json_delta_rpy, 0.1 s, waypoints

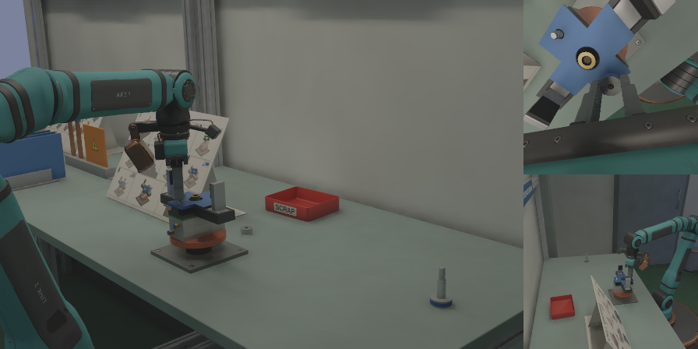R 373 120 158, 0 0 -100, -54 -84 0, 27. Camera -416 -1111 584, 62 74 -26, 76 -65 -4

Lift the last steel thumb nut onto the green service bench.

{"arm": {"position": {"x": -0.7, "y": 3.3, "z": 20.2}, "rotation": {"roll": 0.0, "pitch": 0.0, "yaw": -0.1}, "grip": 0.00}}
